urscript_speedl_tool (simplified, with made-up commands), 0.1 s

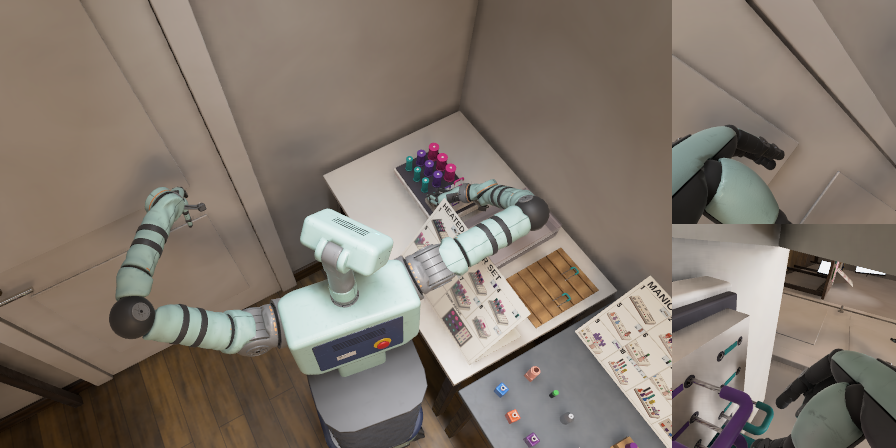R 214 1517 964, -40 56 73, -88 -1 -47, 20, tips 12 17 104, 13 61 106, 6 37 62. L -520 1203 747, 0 100 0, 32 0 -95, 81, tips 13 10 103, 18 -89 104, 3 -90 105. Base. Camera 1617, -7 87 49, 100 8 0

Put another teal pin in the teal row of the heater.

right: speedl(in_tool([-0.037, -0.041, -0.181, 0.18, 0.13, 0.27]), a=5)
right: rq_move(182)
right: set_thumb([0.000, 0.000, 0.000])
right: set_index([0.000, 0.000, 0.000])
right: set_middle([0.000, 0.000, 0.000])
left: speedl(in_tool([0.002, -0.003, 0.001, 0.00, 0.00, 0.00]), a=5)
left: rq_move(0)
left: set_thumb([0.000, 0.000, 0.000])
left: set_index([0.000, 0.000, 0.000])
left: set_middle([0.000, 0.000, 0.000])
set_base([0.000, 0.000, 0.00])
